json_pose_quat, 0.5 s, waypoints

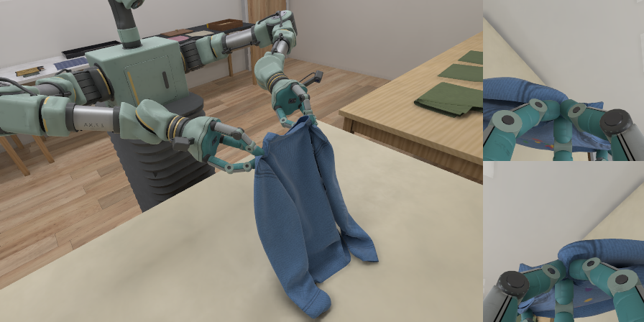R 696 -82 307, 89 43 -18, -20 0 -98, 3, tips 0 -4 147, 9 9 147, -10 7 145. L 696 86 306, 89 -42 -18, 20 0 98, 2, tips 0 5 146, 6 -8 147, -9 -6 145. Base. Camera 999 -369 601, -62 51 -59, 68 73 -8
{"right": {"position": [0.696, -0.082, 0.307], "rotation": [0.557, -0.631, 0.436, -0.317], "gripper": 0.003, "thumb": [0.000, -0.004, 0.147], "index": [0.009, 0.009, 0.147], "middle": [-0.010, 0.007, 0.145]}, "left": {"position": [0.696, 0.086, 0.306], "rotation": [0.554, 0.632, 0.439, 0.318], "gripper": 0.002, "thumb": [0.000, 0.005, 0.146], "index": [0.006, -0.008, 0.147], "middle": [-0.009, -0.006, 0.145]}, "base": [0.000, 0.000, 0.000]}

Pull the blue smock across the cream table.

{"right": {"position": [0.703, -0.082, 0.301], "rotation": [0.557, -0.634, 0.436, -0.314], "gripper": 0.022, "thumb": [0.000, 0.020, 0.131], "index": [-0.019, -0.011, 0.125], "middle": [0.014, -0.008, 0.127]}, "left": {"position": [0.703, 0.086, 0.299], "rotation": [0.555, 0.632, 0.440, 0.314], "gripper": 0.022, "thumb": [0.000, -0.018, 0.131], "index": [-0.020, 0.012, 0.124], "middle": [0.015, 0.009, 0.126]}, "base": [-0.049, 0.000, 0.003]}
